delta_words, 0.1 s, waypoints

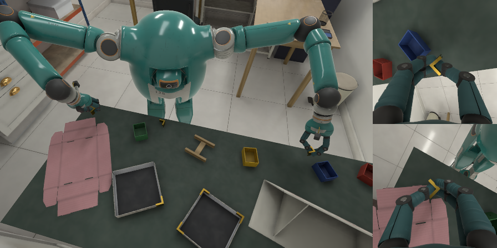R -396 682 581, 6 90 43, 95 -18 25, 0, tips 0 -8 145, 12 7 146, -12 8 146. L 537 685 387, 15 92 -37, -78 34 53, 0, tips 0 9 145, 12 -6 146, -12 -7 146. Base. Camera 749, 3 80 60, 100 -4 0

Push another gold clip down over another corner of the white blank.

R right 1 up 11 tipaway 0t500508497i500494497m500493498 L up 11 tipaway 0t500492497i500506497m500505498 B500500500
